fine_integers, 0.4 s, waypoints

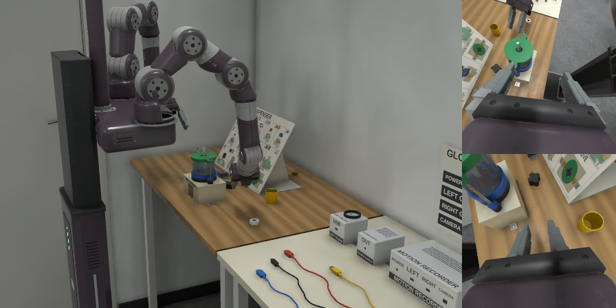R 391 -74 89, 16 69 -71, 98 -22 0, 36. L 237 189 251, 8 -76 -64, -100 -9 -1, 94. Base. Camera -438 -1793 803, 40 87 -30, 91 -42 0
39138,-7433,8934,-19794,-15826,-8211,3569,23668,18868,25098,17916,-16397,8417,9400,0,0,0

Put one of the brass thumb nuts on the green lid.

39501,-7601,8734,-19828,-15831,-8170,3569,24115,18882,25098,17915,-16381,8362,9400,9940,-149,-13
